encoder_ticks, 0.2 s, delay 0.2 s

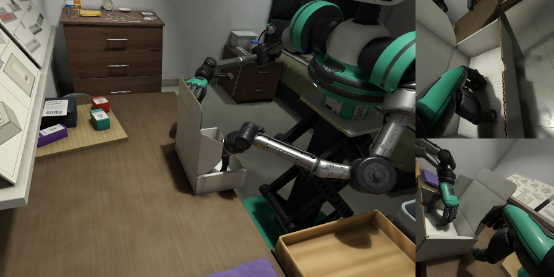R joints 9 53 -15 106 112 -36 -66, 496 -177 897, 36 49 -79, 46 64 61, 57, tips 15 11 124, 21 83 125, 4 83 126, -12 83 121, -28 86 109. L joints 37 27 -47 93 53 -62 -25, 481 21 777, 2 1 -100, -42 91 0, 58, tips 15 -10 124, 21 -83 125, 5 -83 125, -12 -83 121, -28 -85 109. Torso joints 263. Base. Camera 823 691 1402, -34 -75 -56, -93 34 11
2145,2646,1883,3258,3326,1640,1300,57,15,11,124,21,83,125,4,83,126,-12,83,121,-28,86,109,2464,2350,1511,3112,2652,1348,1767,58,15,-10,124,21,-83,125,5,-83,125,-12,-83,121,-28,-85,109,263,0,0,2048

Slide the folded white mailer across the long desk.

2098,2779,1882,3365,3259,1686,1452,58,15,11,124,21,83,125,4,83,125,-12,84,121,-28,86,109,2457,2348,1508,3100,2653,1359,1759,55,17,-15,123,21,-85,125,5,-83,124,-12,-83,121,-28,-85,109,262,0,0,2048
